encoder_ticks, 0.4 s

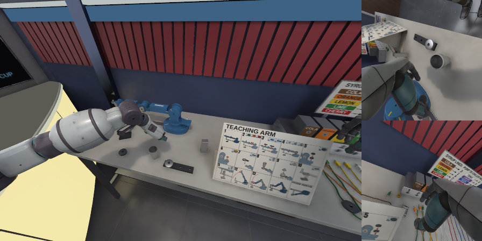R joints 111 101 -87 117 64 -68 51, 539 -641 1111, -1 0 -100, 86 -50 -1, 54, tips 21 21 153, 30 95 154, 5 96 154. L joints 75 54 -63 115 66 -62 -69, 696 179 967, 67 15 -73, 25 88 40, 31, tips 24 -23 135, 24 -93 137, 9 -54 93. Torso joints 502. Base. Head 3 39. Camera 187 4 1482, 78 4 -63, 5 -100 0
3307,3196,1053,3377,2772,1271,2628,54,21,21,153,30,95,154,5,96,154,2906,2664,1333,3358,2803,1338,1265,31,24,-23,135,24,-93,137,9,-54,93,502,0,0,2048,2083,2492

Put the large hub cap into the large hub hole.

3307,3196,1053,3377,2772,1272,2628,55,21,21,153,29,95,154,5,95,154,2893,2632,1349,3371,2876,1284,1435,31,24,-23,134,24,-94,137,9,-54,92,502,0,0,2048,2082,2492
